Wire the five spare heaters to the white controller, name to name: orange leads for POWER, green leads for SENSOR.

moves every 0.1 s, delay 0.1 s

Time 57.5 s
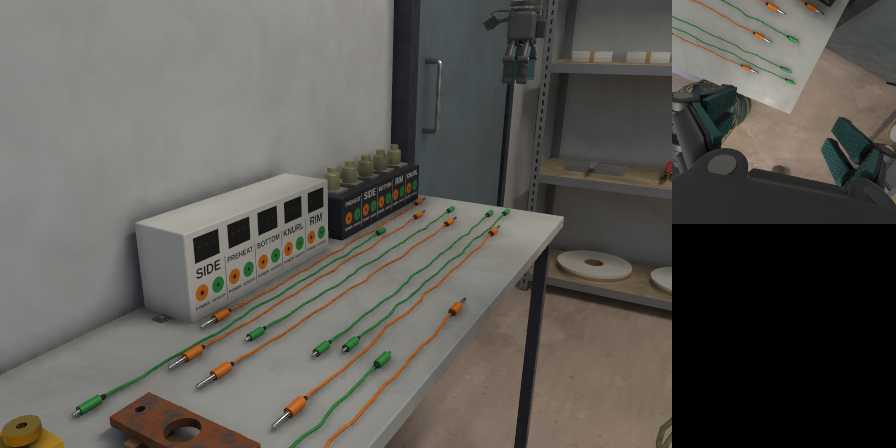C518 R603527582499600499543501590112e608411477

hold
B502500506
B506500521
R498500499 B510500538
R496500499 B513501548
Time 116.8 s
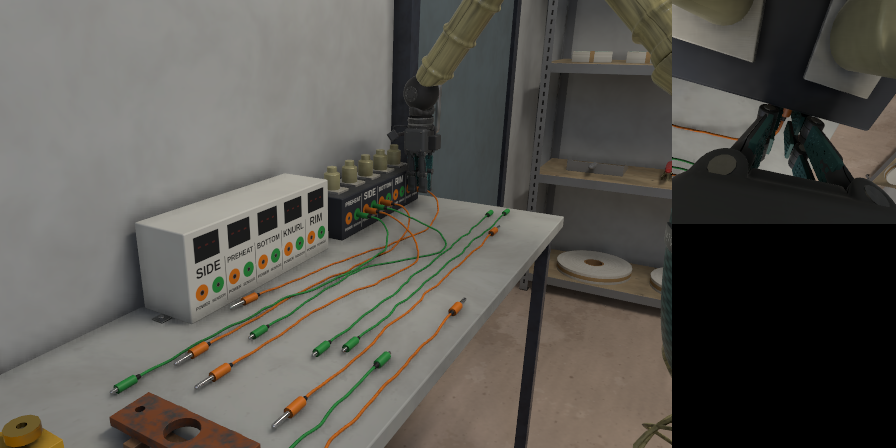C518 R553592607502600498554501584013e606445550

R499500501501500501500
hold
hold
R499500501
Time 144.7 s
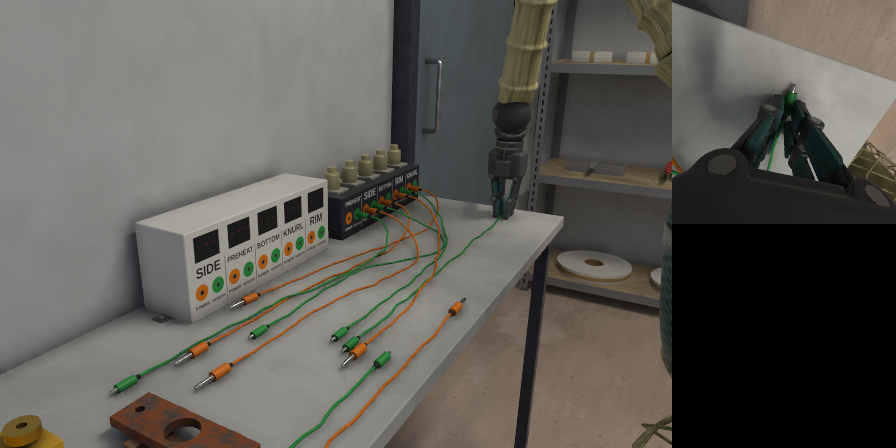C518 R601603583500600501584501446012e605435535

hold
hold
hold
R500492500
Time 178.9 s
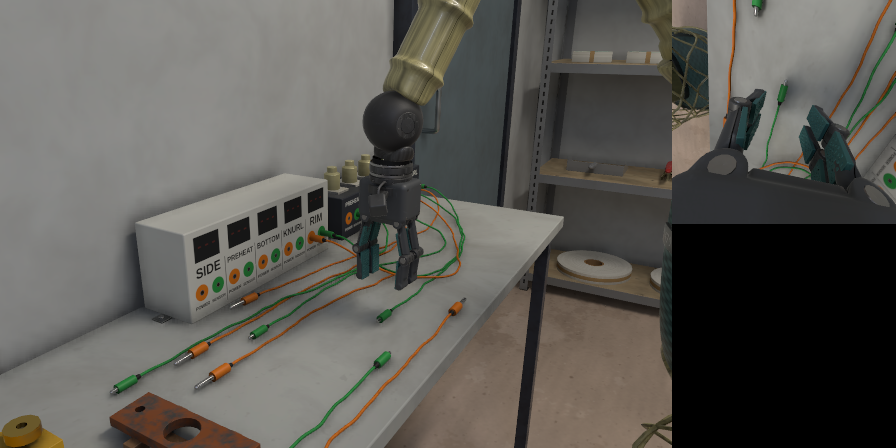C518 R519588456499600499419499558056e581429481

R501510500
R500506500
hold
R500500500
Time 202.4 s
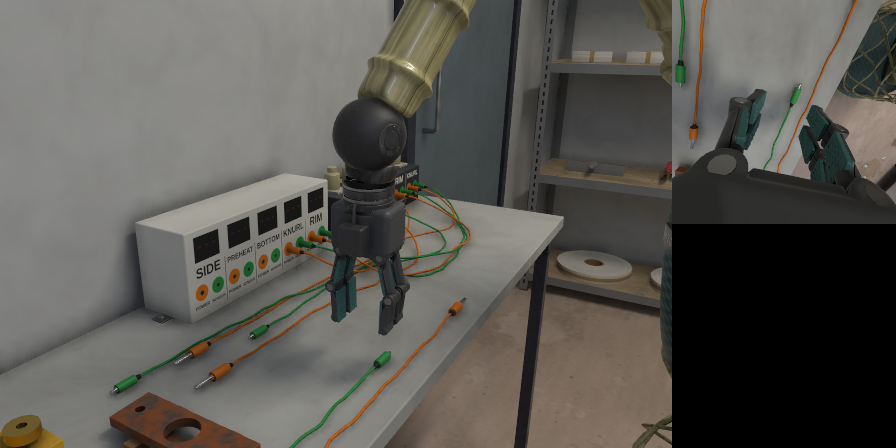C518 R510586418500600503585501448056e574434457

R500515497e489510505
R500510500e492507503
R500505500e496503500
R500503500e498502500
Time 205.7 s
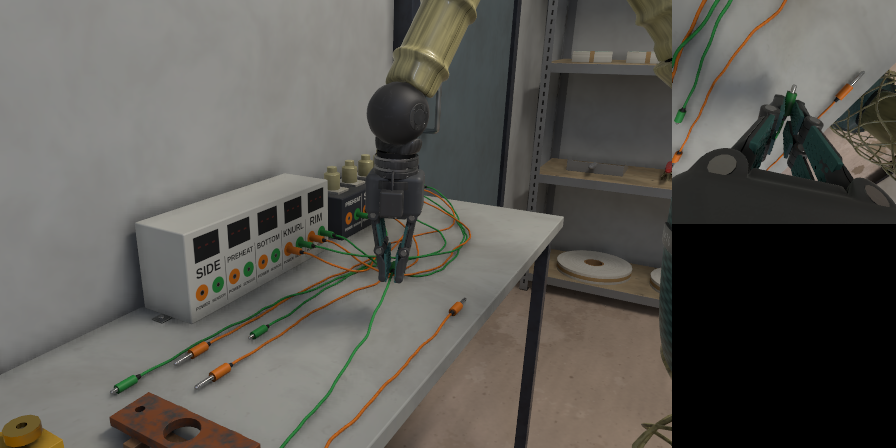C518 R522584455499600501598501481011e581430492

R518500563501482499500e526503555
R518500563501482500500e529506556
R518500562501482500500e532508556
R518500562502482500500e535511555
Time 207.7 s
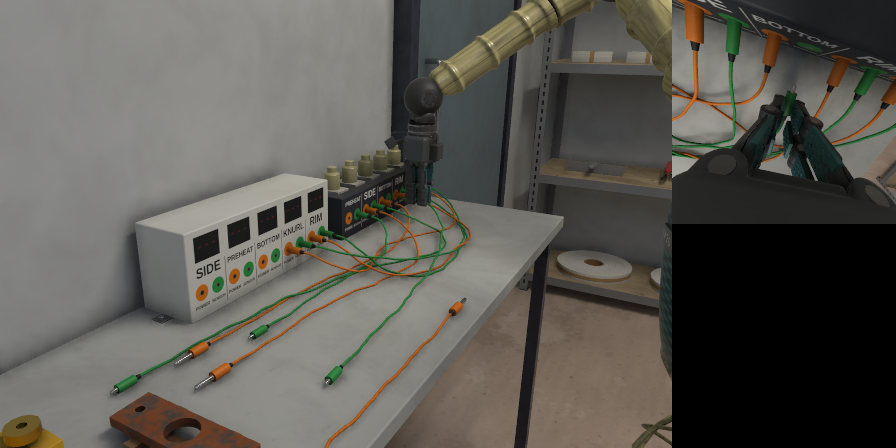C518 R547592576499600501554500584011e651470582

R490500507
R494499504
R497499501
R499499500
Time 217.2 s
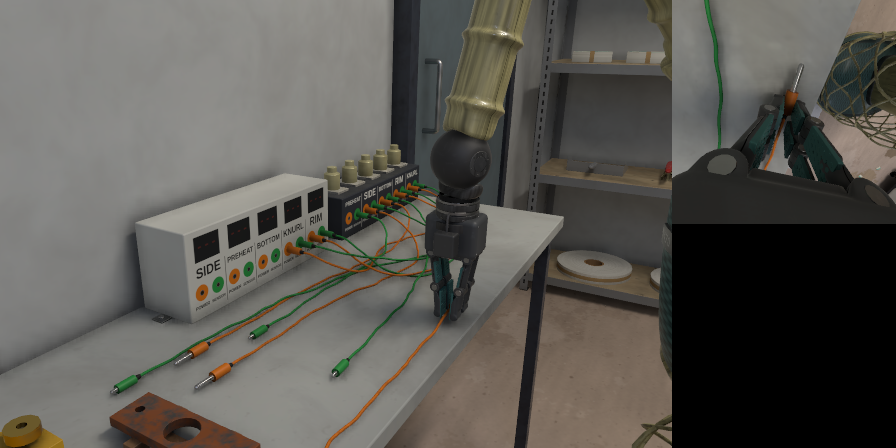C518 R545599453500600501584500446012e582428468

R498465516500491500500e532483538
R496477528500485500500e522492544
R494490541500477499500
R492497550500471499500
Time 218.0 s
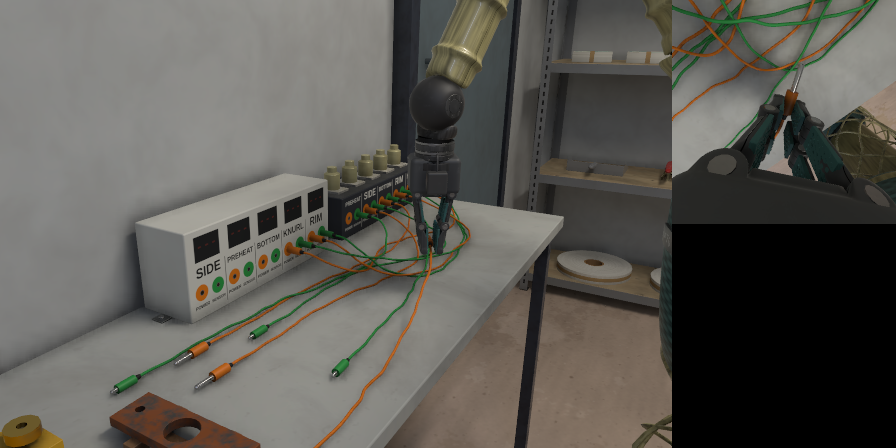C518 R539584484500600501600500503012e599426513

R491500559501466500500e526526565
R491500559501466500500e528530563
R492501559501466500500e529532558
R491502556501467501500e527533551
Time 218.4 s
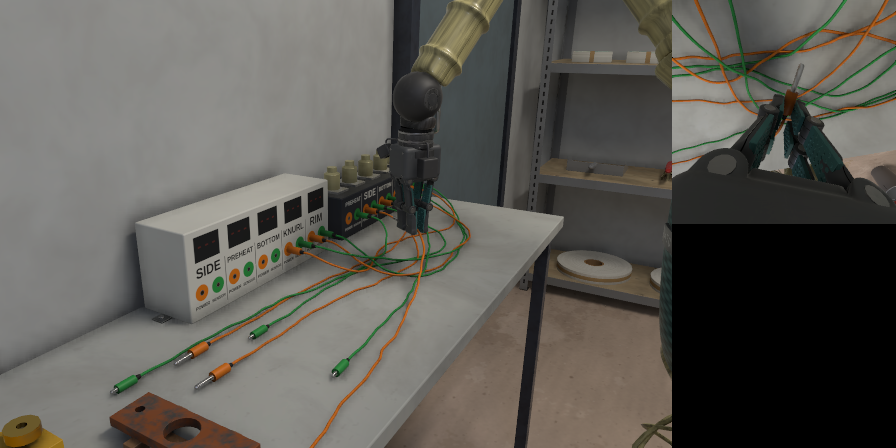C518 R535583509499600501585500552012e609438543

R491506548501473500500e519530540
R490511539501479500500
R486519527501488500500
R483523517
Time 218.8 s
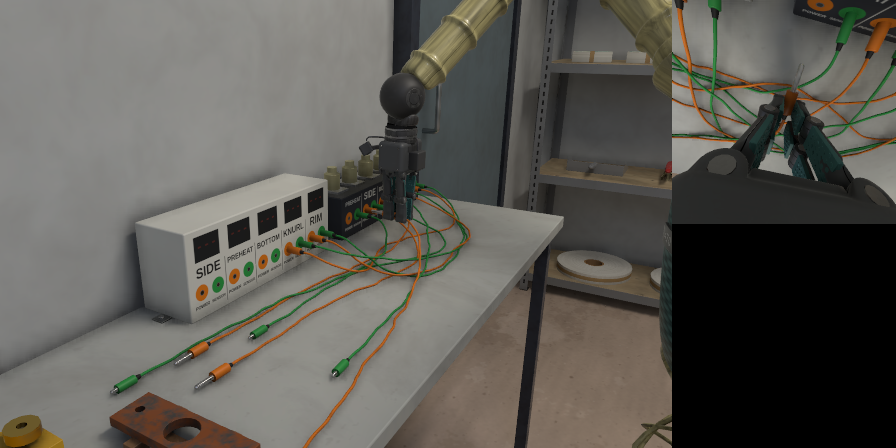C518 R530586530499600500557500582012e618452562

R484517511501499500500
R486507508e491509504
R491500506500500501500e497506504
R494499503
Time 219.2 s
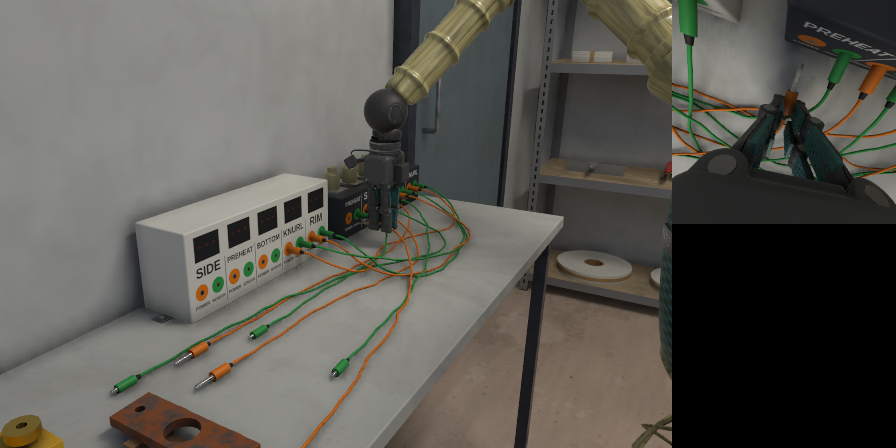C518 R523593536499600501554499584012e611458564

R497500501
hold
hold
hold
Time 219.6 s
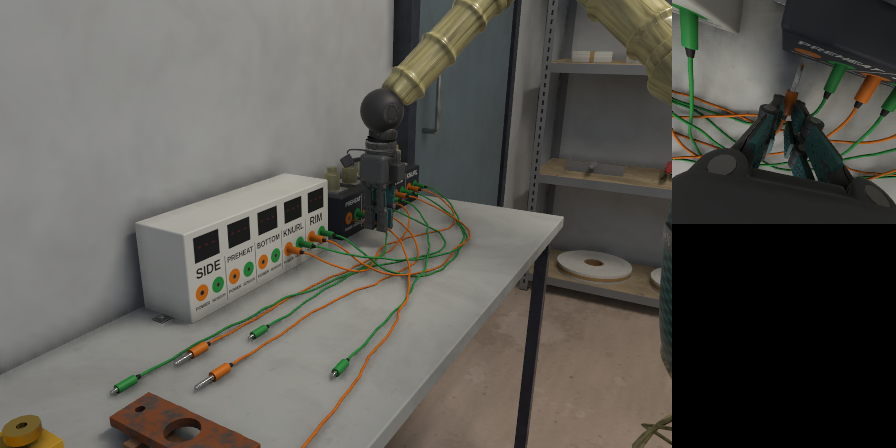C518 R522593537498600501554500584012e610458564

R499499500
R498498501
R497498502
R496499502
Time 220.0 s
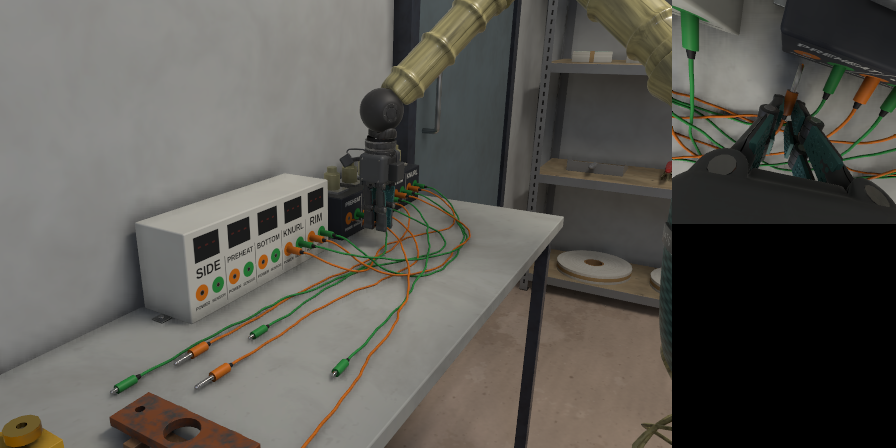C518 R521593538498600501554500584012e610458564

R495499503
R495499503
R495500503
R495500503
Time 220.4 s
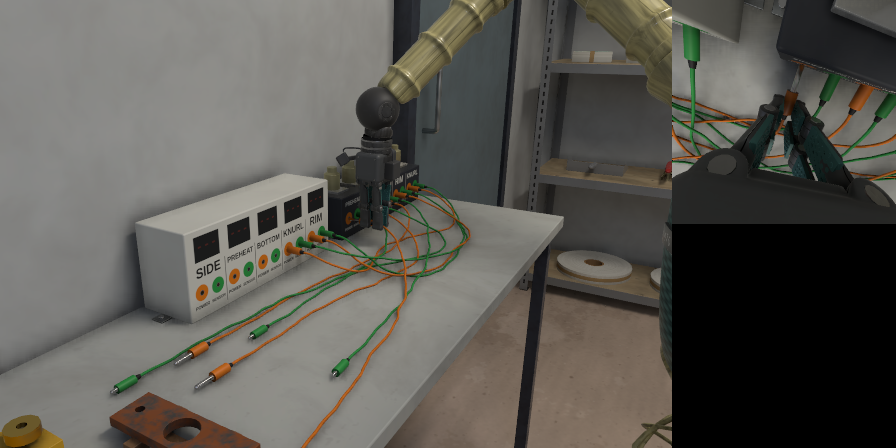C518 R519592539498600501554500584012e609459564

R494500503
R495500503
R495499502
R494499503
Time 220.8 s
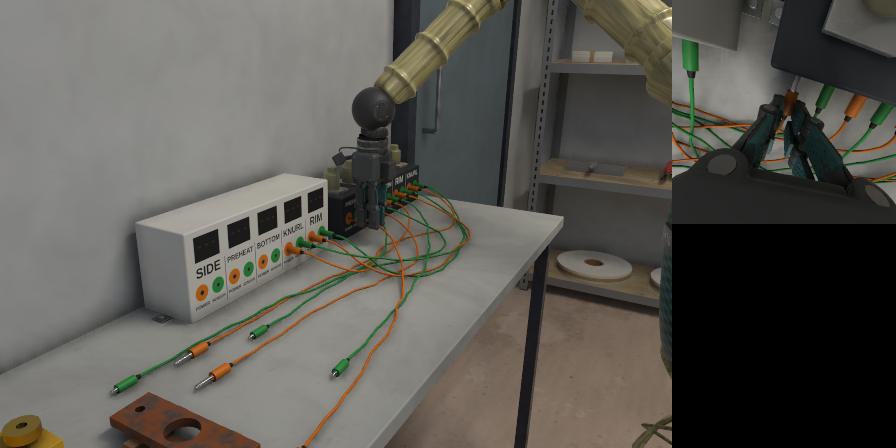C518 R517593540498600501554500584012e608460564

R493500503
R494500503
R493500503e499504502
R492500504
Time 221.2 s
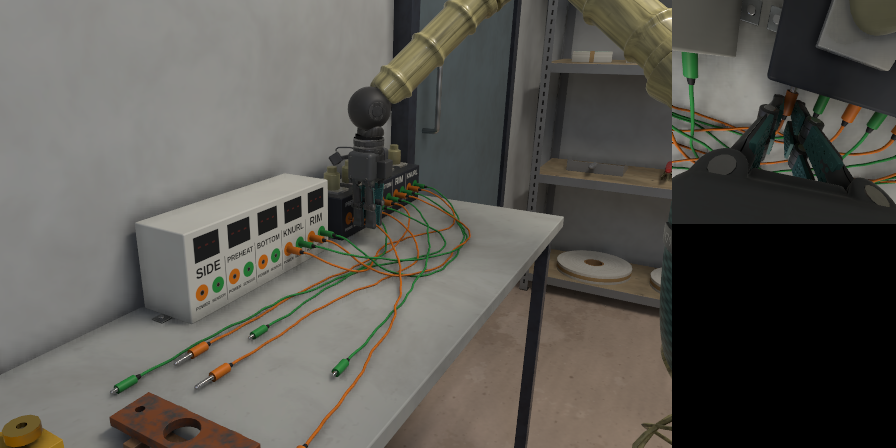C518 R516593541499600501555500584012e607461565

R491500505
R490500505
R491500505
R492500504
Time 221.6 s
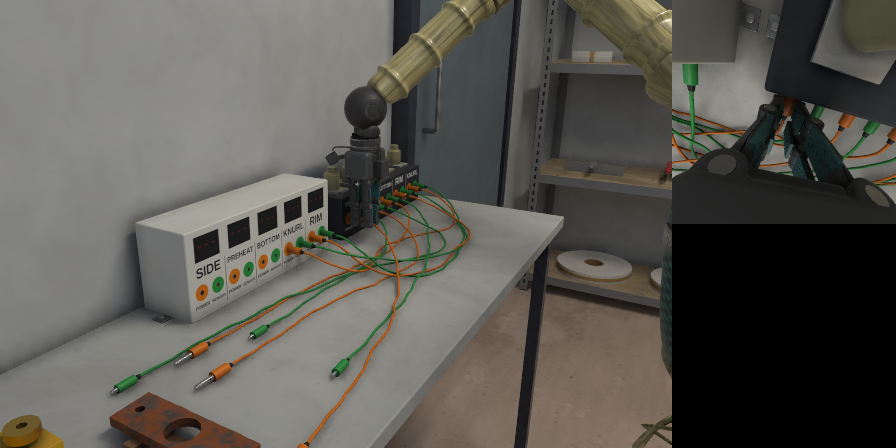C518 R514592542500600501555500584012e606462565

R492500504
R492500504
R491500504
R490500505
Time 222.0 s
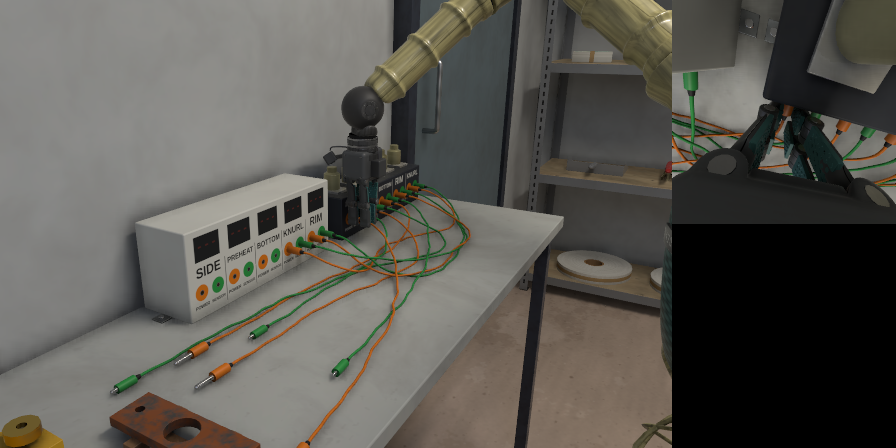C518 R513592543500600500554500584012e606463565

R489500506
R499501500500500501500
hold
R500501499501500501500
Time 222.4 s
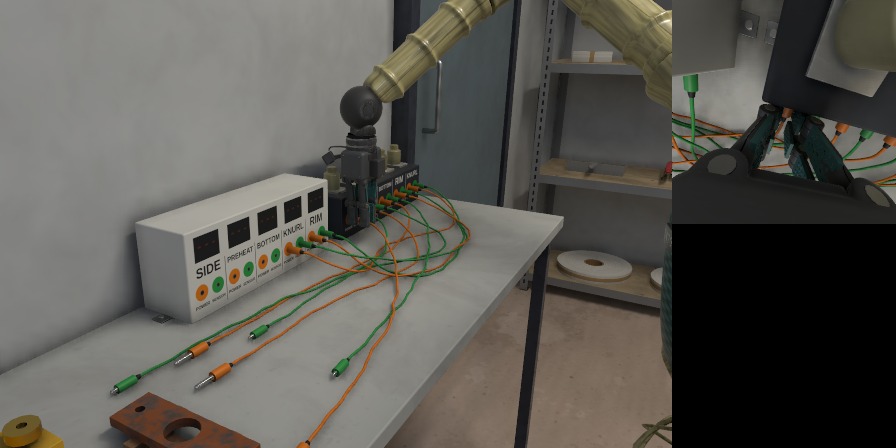C518 R513592543500600500554500584012e606463565

hold
hold
hold
R500500498500499502500
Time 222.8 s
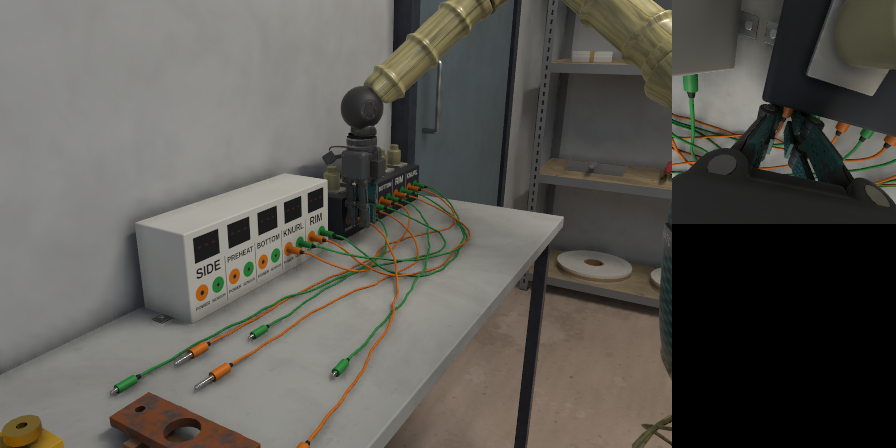C518 R513592543500600501555500584012e606462565

hold
hold
R500500498501500500512
hold
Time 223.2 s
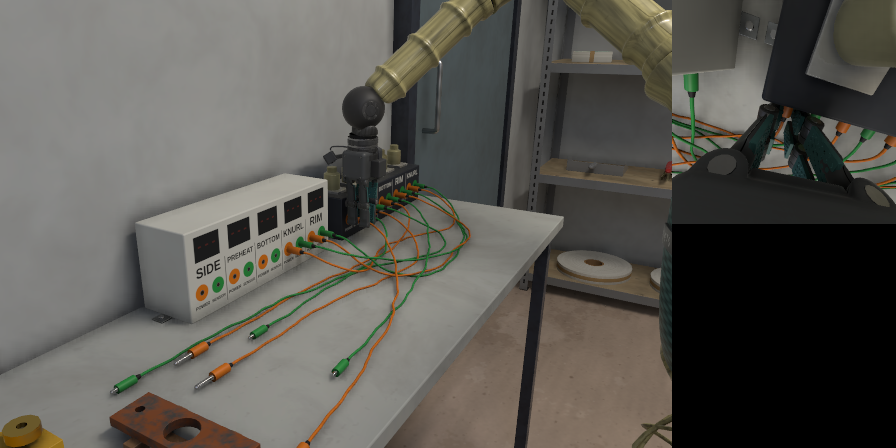C518 R513592543499600500554500584012e606462565

R500499499
R500498500
R500497500
R501495499500500500532
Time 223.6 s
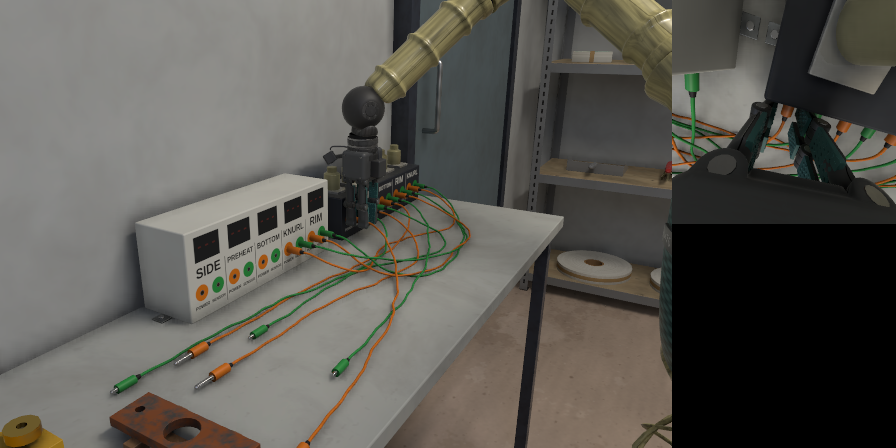C518 R513592543499600501554500584024e606461564

R504487496
R506480492500499500500e514492500
R505480485500496500500
R501486475500492500500
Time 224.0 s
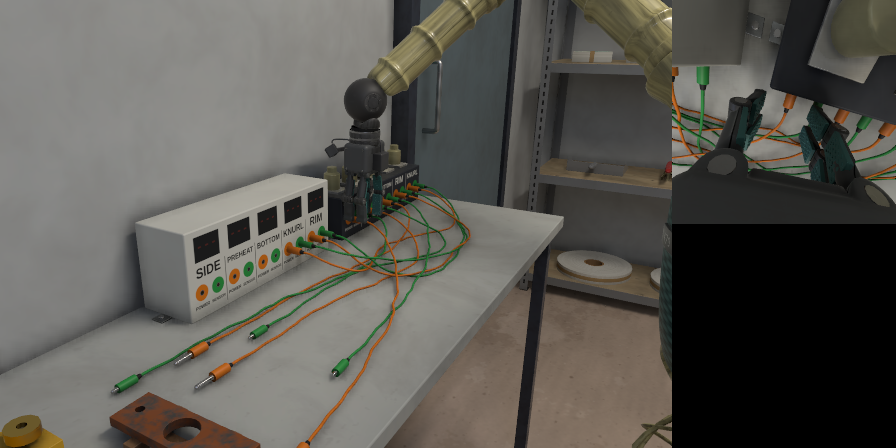C518 R514587542499600501554500584056e609459564

R496494459500486500500
R492498445500481500500e479495486
R491499439500478499500e473498485
R491500437500476499500e470499482
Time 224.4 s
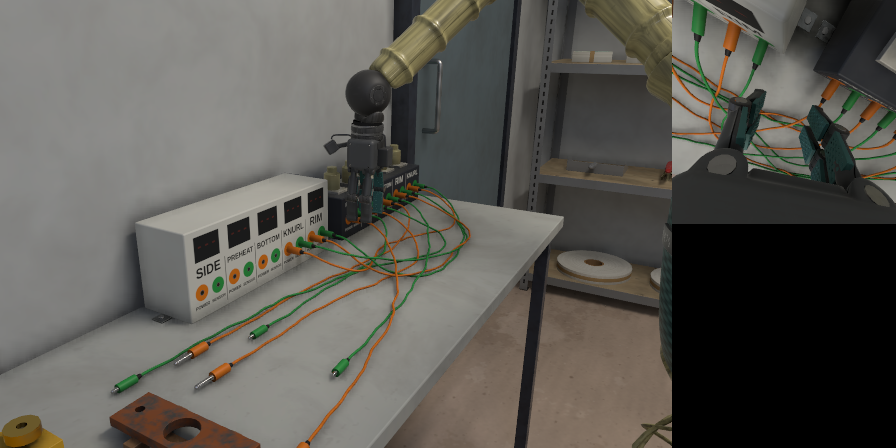C518 R514583525498600501536500593056e605455559

R490501436499476500500e469499480
R490501435499476500500e468500478
R490500435499477500500e468501477
R491500435499477500500e467502475
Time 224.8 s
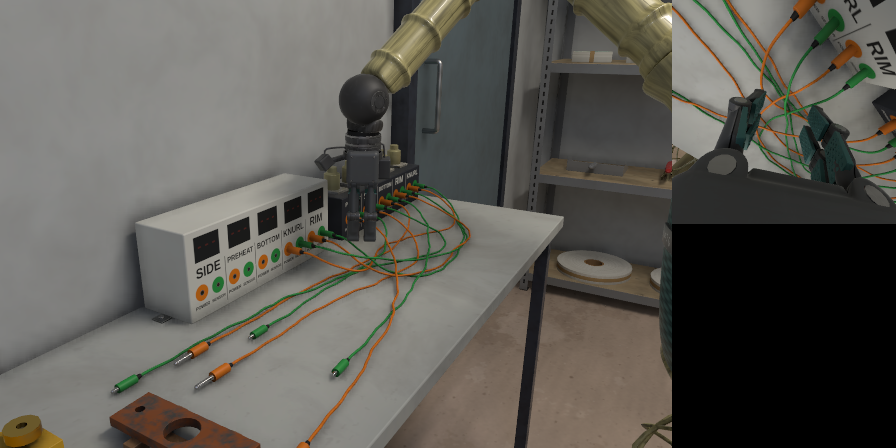C518 R511584497499600501501499600056e592454549

R490500435499476500500e467503474
R490500435499476500500e467505473
R490501435499477500500e467507471
R490501436499477501500e467508470
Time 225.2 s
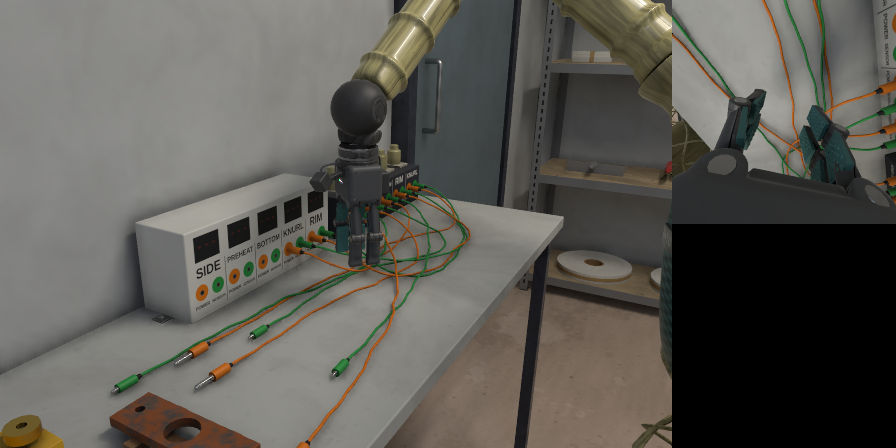C518 R508584469499600501466499594056e577455536

R491501436499476500500e467509468
R491500436499476500500e468511467
R490500437499477500500e470512466
R491502441499479500500e472513467
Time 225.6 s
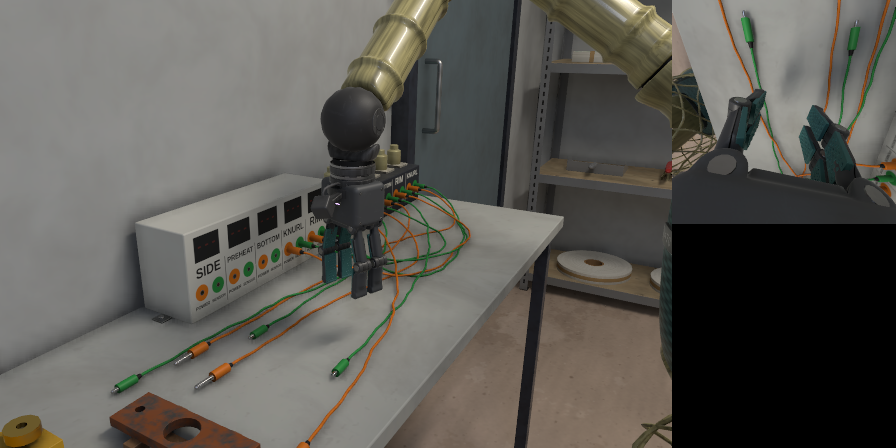C518 R505584441499600500435499576056e563459521

R493506453499483501500e476514473
R495512467499488501500e481513480
R498516484499494500500e487511488
R499516495e492509495
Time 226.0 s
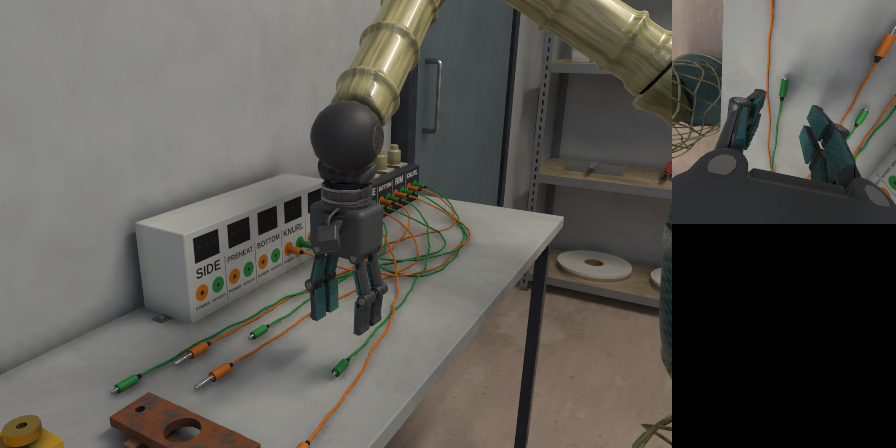C518 R502587420499600500418499557056e553464508

R500512500e496506499
R500507500e498504500
R500503500e499502500
hold
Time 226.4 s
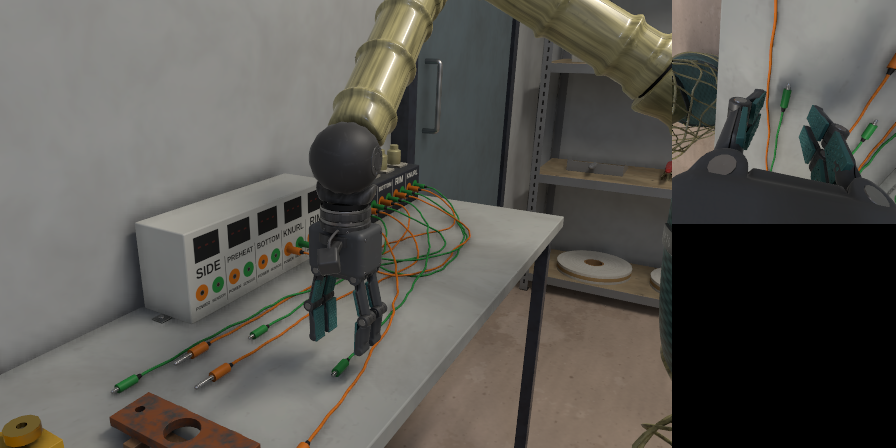C518 R502592419499600499417500556056e551467507

hold
hold
R501506501500496500461
R502512502500493500500
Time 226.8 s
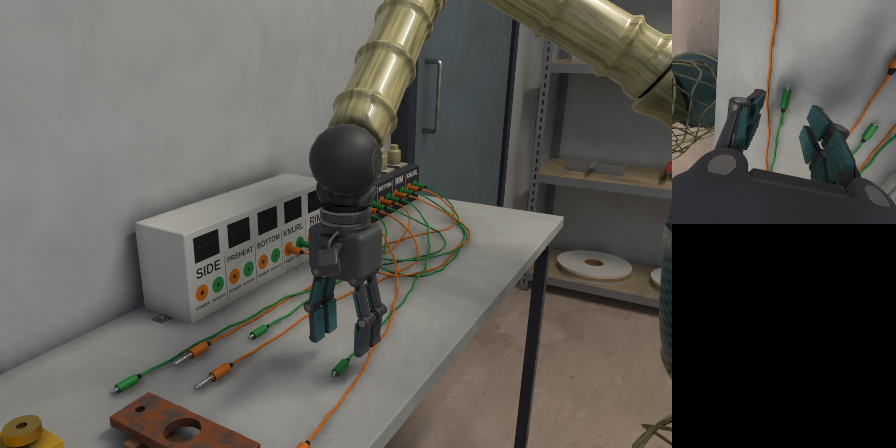C518 R502593419499600499416500555056e551468507

R502517503500494500500
R501518502500496500500e493510500
R501514500e494508499
R499508500e497505498
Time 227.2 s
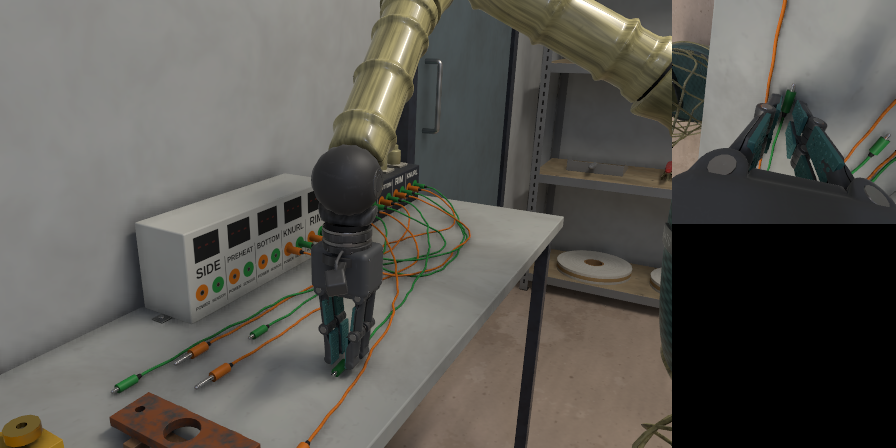C518 R503600420500600499412500548017e548471507

R497503501e499503500
R496501503e499502502
R496500503e500501502
R497501502e500501501
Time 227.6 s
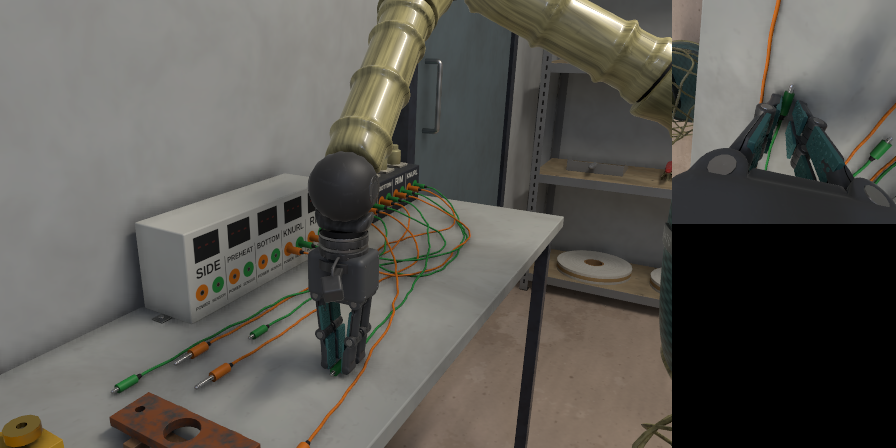C518 R501601421499600499412500548017e547473507

R499504500e498503499
R501507499e497503498
R502507499e498502498
R502507499500500500491e498503499
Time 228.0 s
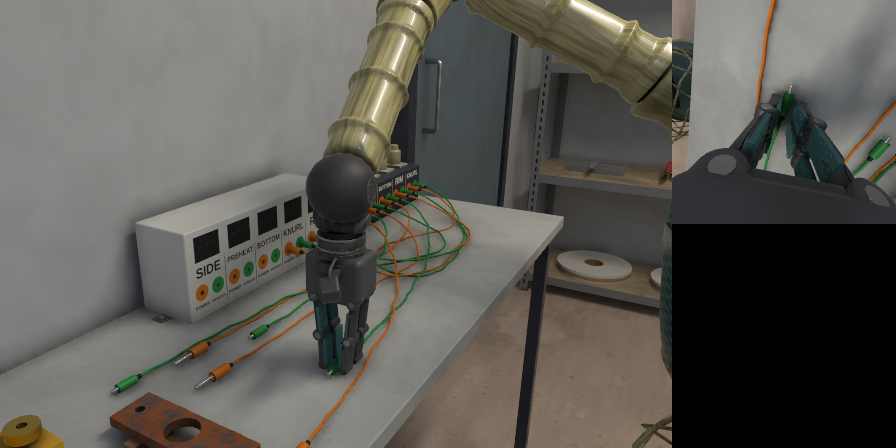C518 R501602421499600499412500548018e547473507

R502507499500500500491e498504500
R501507499499500500492
R500507500499500501494
R500507500500500501494
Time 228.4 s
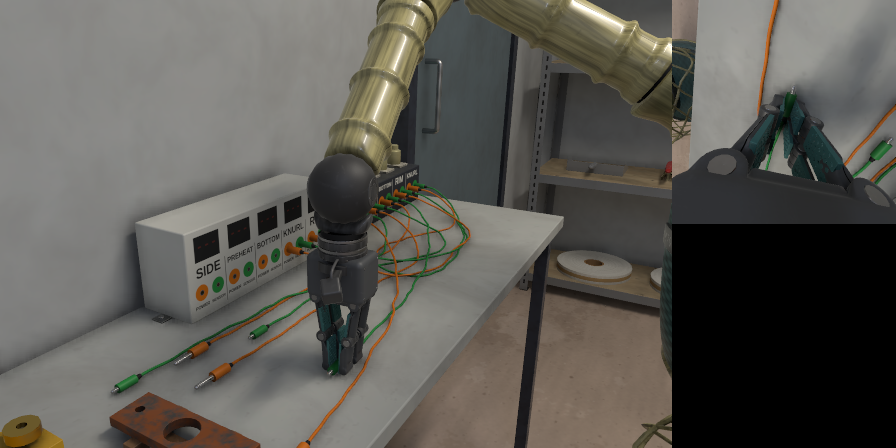C518 R501602421499600499412500548011e547474507

R500507500500500500494
hold
hold
R499496500
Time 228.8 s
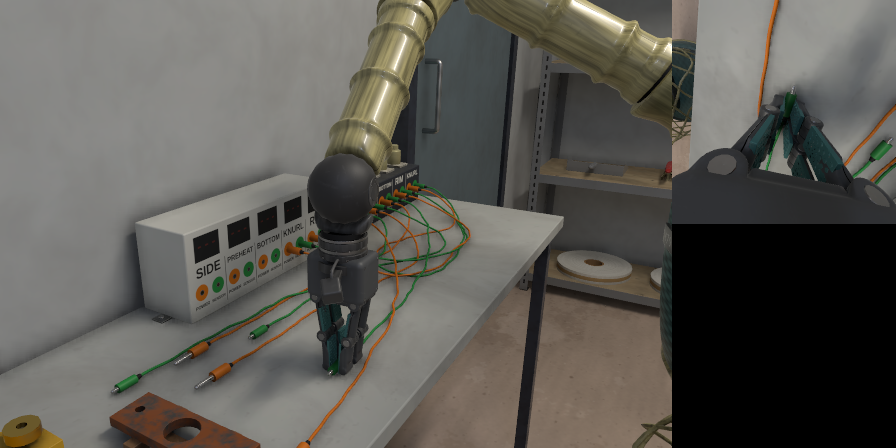C518 R501602421499600499412500548011e547474507

R499483501
R500466502500502500500e514483509
R500458505500505500500e517480512
R499466513500511500500e518481513
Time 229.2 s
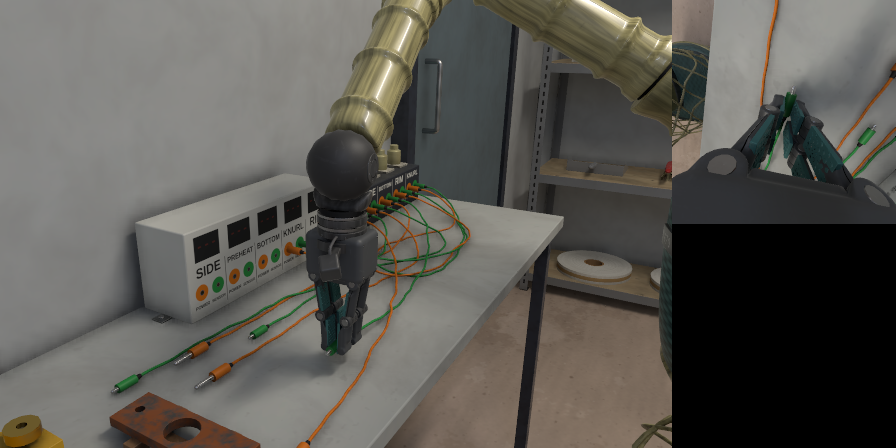C518 R501592421499600499413499550011e550469508

R497479522500517500500e517484513
R496490531500525500500e517486514
R495496539500531500500e517486513
R495499542500533500500e517487512
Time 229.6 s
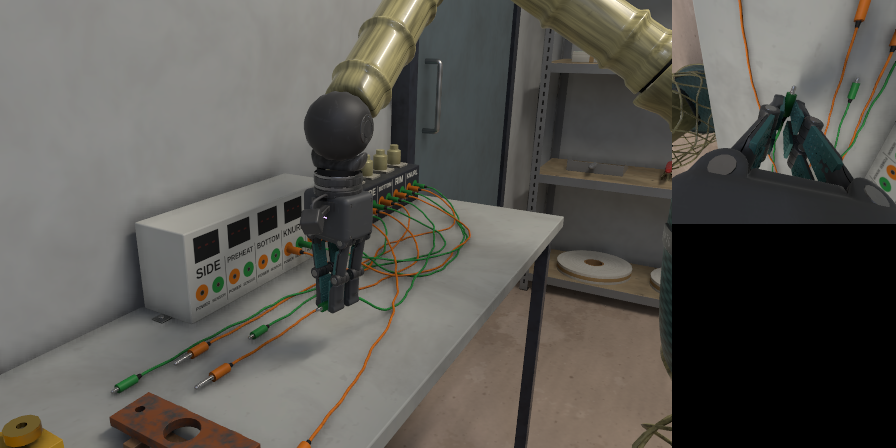C518 R500584432499600499433500574011e557462514

R495500543501534500500e517487511
R495500543501535500500e516487509
R495499543501534500500e516487508
R495499543501534501500e515488506
